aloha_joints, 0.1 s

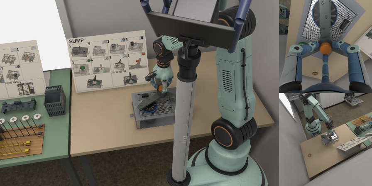R joints -27 7 121 -6 44 33, 332 175 161, 0 0 -100, 100 -3 0, 41, tips 0 -28 146, 25 14 147, -25 14 147. Torso joints 260. Base. Camera -504 406 1066, 67 -10 -74, -17 -99 -2
[-0.477, 0.129, 2.110, -0.099, 0.771, 0.577, 0.29, 0.000, -0.028, 0.146, 0.025, 0.014, 0.147, -0.025, 0.014, 0.147, 0.260, 0.000, 0.000, 0.000]

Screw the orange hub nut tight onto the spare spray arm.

[-0.475, 0.133, 2.104, -0.093, 0.781, 0.091, 0.29, 0.000, -0.028, 0.146, 0.025, 0.014, 0.147, -0.026, 0.015, 0.146, 0.260, 0.000, 0.000, 0.000]
